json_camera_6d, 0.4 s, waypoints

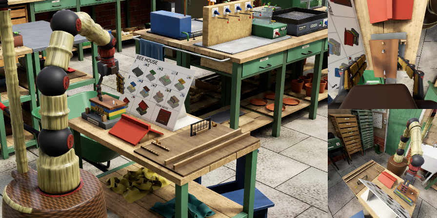R -255 -70 2404, 3 86 52, -75 36 -56, 104. Base. Camera 952, -1 -93 -37
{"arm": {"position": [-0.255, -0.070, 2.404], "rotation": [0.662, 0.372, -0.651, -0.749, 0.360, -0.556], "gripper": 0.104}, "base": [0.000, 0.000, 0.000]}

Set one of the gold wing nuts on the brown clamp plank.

{"arm": {"position": [-0.175, -0.067, 2.330], "rotation": [0.653, 0.450, -0.609, -0.739, 0.554, -0.383], "gripper": 0.052}, "base": [0.001, -0.001, 0.000]}
